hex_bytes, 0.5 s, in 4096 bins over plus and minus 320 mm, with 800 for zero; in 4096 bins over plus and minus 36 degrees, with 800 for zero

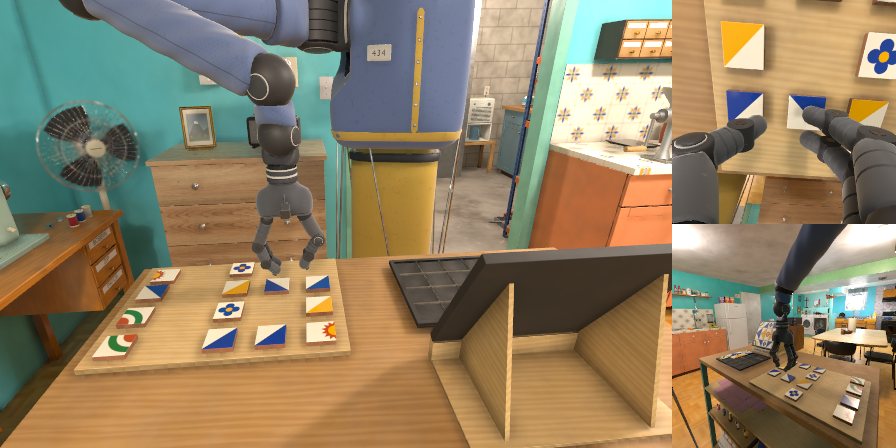R -104 369 677, 1 100 0, -100 1 -9, 38, tips 0 -31 176, 15 29 178, -15 29 178. Camera 1296, -1 39 92, 100 2 0

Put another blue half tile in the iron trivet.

7FC8C383E800800801C0B800800800800800800800800800
